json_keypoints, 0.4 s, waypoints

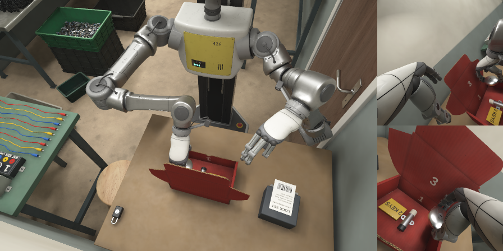R 605 27 969, -1 -1 -100, 100 3 -1, 57, tips 13 19 134, 25 95 138, 8 89 136, -11 47 60. L 588 262 1169, 33 -21 -92, -78 48 -39, 85, tips 10 0 134, 25 -102 135, 7 -102 136, -11 -43 71. Base. Camera 925 203 1808, -49 -21 -84, -28 96 -7
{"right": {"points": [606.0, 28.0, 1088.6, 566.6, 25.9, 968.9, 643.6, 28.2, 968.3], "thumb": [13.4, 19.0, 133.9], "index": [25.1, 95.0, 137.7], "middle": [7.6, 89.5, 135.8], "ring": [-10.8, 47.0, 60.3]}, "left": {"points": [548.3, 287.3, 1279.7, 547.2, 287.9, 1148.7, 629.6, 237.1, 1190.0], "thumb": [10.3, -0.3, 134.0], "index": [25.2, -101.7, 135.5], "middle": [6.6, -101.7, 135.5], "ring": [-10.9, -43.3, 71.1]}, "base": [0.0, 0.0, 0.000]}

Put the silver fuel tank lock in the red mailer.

{"right": {"points": [608.9, 39.7, 1088.7, 577.6, 39.4, 968.8, 639.8, 39.3, 968.7], "thumb": [11.4, 38.1, 130.8], "index": [25.1, 94.8, 137.7], "middle": [6.7, 70.8, 131.4], "ring": [-10.8, 47.1, 60.3]}, "left": {"points": [548.7, 286.4, 1281.1, 547.5, 287.1, 1150.0, 630.0, 236.1, 1191.5], "thumb": [10.2, 0.1, 134.0], "index": [25.3, -101.9, 135.5], "middle": [6.6, -102.3, 135.5], "ring": [-10.9, -43.2, 71.1]}, "base": [0.1, 0.0, 0.000]}
